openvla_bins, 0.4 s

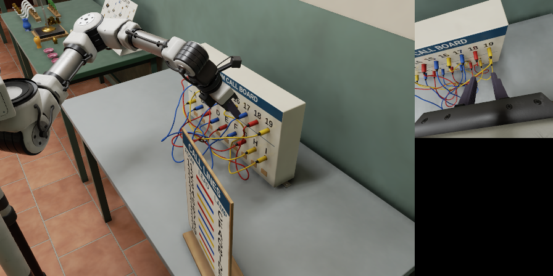R 68 -80 1060, 47 49 74, 54 50 -68, 32. Base. Camera 885, -2 -80 -60

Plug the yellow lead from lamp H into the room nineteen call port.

114 120 124 128 128 128 73 128 128 128
